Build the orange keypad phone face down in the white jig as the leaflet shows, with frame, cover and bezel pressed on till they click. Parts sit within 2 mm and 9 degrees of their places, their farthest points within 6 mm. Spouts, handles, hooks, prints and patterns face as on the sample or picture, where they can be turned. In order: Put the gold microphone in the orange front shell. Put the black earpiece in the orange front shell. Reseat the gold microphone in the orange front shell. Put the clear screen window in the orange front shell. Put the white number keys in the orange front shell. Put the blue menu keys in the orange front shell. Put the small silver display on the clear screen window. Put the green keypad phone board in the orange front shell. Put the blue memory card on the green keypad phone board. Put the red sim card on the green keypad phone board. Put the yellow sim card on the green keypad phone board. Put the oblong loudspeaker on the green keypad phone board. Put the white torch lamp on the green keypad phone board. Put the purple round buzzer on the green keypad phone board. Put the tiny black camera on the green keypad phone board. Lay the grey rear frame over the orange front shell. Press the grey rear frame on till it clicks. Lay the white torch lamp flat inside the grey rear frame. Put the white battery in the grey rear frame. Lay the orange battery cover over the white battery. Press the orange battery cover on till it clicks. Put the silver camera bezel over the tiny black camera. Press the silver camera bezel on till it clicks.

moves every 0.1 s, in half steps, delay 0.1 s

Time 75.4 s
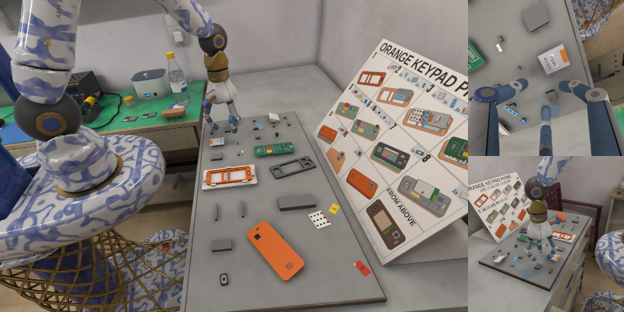C539 R483604414499600498436501577052t500461647i527515647m473516647e434481385

R514518569502458500500t500504499i494497498m506496498
R510516553502468500500t500515495i477487490m523487490
R509512537502478500500t500503500i500500501m501500500
R505508523502486500500t500510497i491495496m509495496
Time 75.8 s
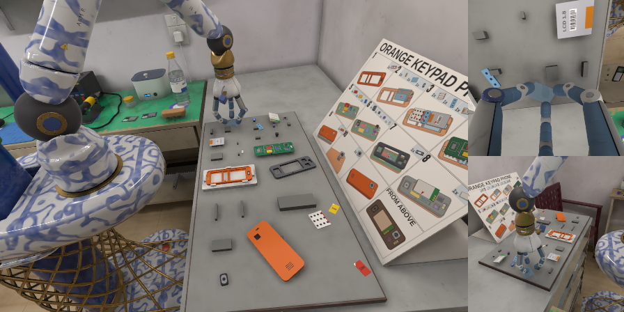C539 R486608429499600498416500554020t500476644i513507642m487507642e441488393

R503506512502492500500t500496503i511507505m489507505
Rt500497502m492505503
Ri509505503
hold
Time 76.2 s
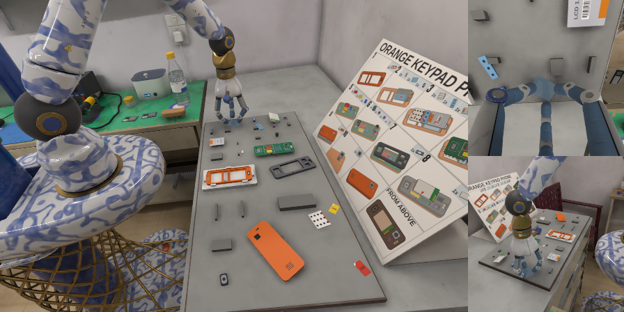C539 R486609430499600499414500550037t500473647i522513647m478513646e442489393

hold
R500502498
hold
R500506500
R500508500
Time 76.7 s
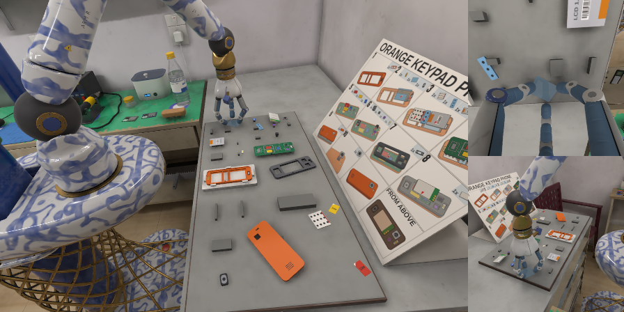C539 R486610430499600499414500551039t500472647i524514646m476514647e442489393

R500508500
hold
R500502500
hold
hold
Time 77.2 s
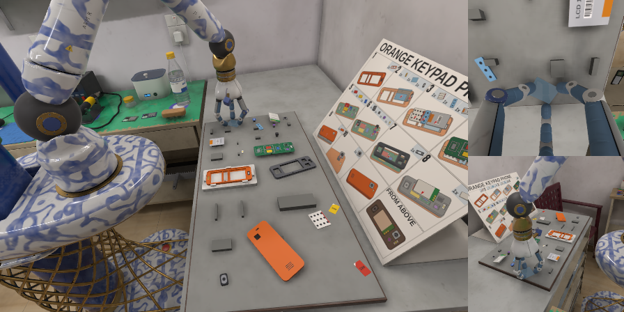C539 R486611430500600499414500551039t500473647i524514646m476514647e443489394

Rt500505500i496498500m504497500
hold
Rt500505500i496498500m504497500
Rt500502499i498499499m503499499
Rt500503499i497498499m504498499
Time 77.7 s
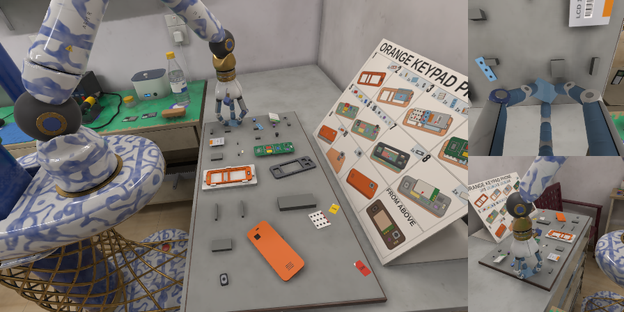C539 R487611430500600499414500551033t500476647i521512647m478512647e443489394

Ri497498499
R500500498
R500498498
R500496500
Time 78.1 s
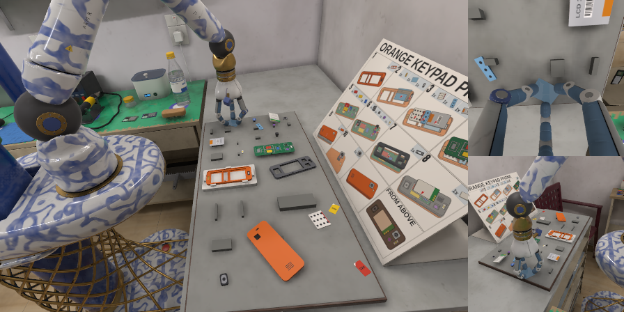C539 R486611430499600499414500551031t500478646i521511646m479511647e443489394

R500494500
R500492500
R500490500
R500492500
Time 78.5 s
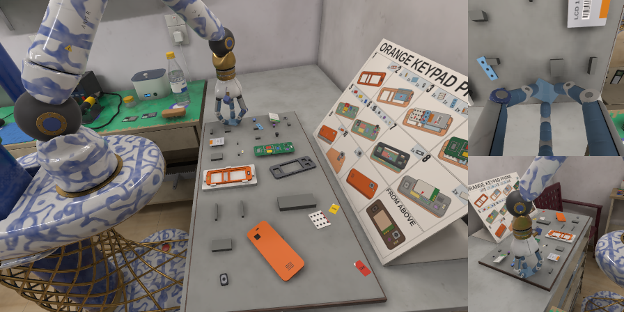C539 R486609430499600499414500551031t500478646i521511646m479511647e442489393

hold
R500498500
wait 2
R500496500
R500492498
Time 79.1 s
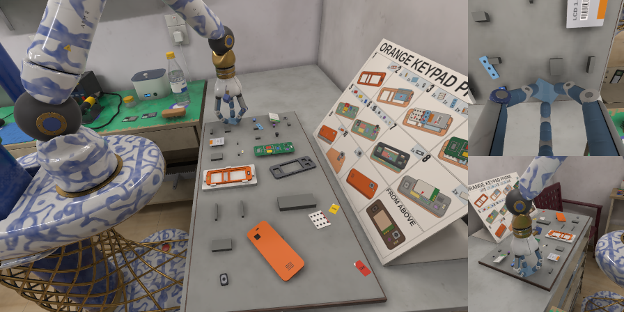C539 R486609430499600499414500551031t500478646i521511646m479511647e442488393

R500486498500502500500
R501484498
R501482496500506500500
R500478490500510500500
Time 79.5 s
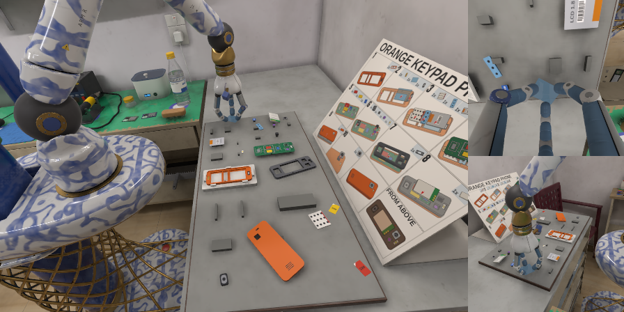C539 R487606430499600499414500552031t500478646i521511646m479511647e440487392

R499476480500520500500
R501478471500530500500
R503484458498544500500
R502488446498556500500
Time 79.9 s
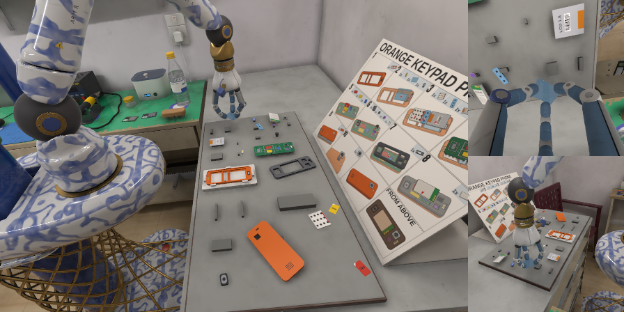C539 R487601425500600500426500567031t500478646i521511646m479511647e437483388

R502492436500566500500e480484486
R505496431500572500500e483486488
R504500429498576500500e487490487
R504502429499576502500e491492486
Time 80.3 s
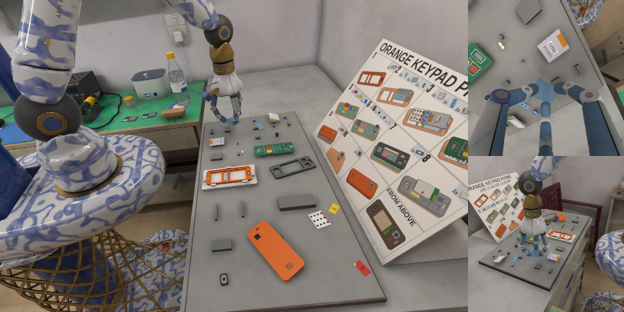C539 R487599413500600500462500593031t500478646i521511646m479511647e434481386

R504500427498576500500e492492485
R504500427498576500500e493492487
R504500429498576500500
R504500429498576500500
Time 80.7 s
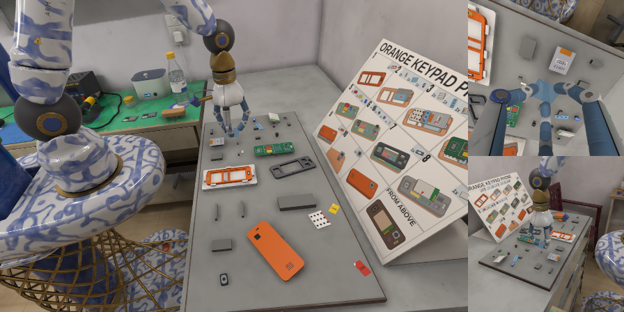C539 R488599395500600499527501596031t500478646i521511646m479511647e432478381

R504502427498576500500
R504504427500576500500
R504506429500576500500
R504510429498574500500
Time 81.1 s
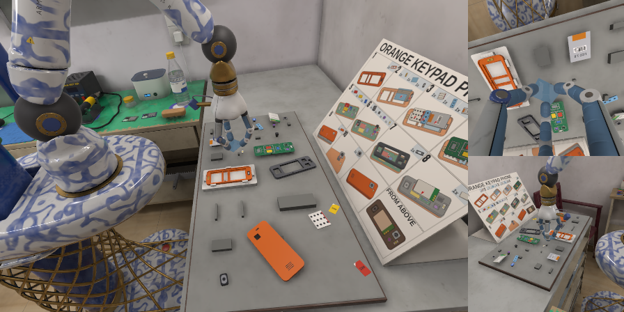C539 R489600379500600500576501565031t500478646i521511646m479511647e432478378

R503514436498568500500
R503514444500560498500
R502514456500548498500e516508507
R502514465498536500500e516510509
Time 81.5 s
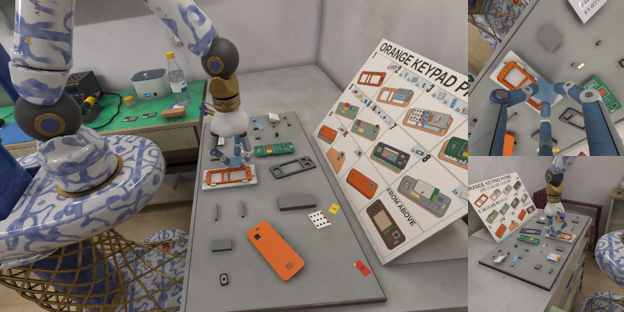C539 R489603365500600499598500520031t500478646i521511646m479511647e436479378

R503512477498524500500
R501508485500514500500
R499504494500506500500
hold
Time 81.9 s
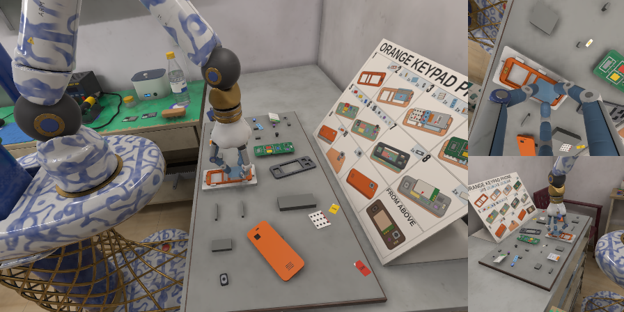C539 R489605360500600499600500504031t500478646i521511646m479511647e438481378

R500500500
hold
R500500500500500500500
hold
R500502500
R502504500
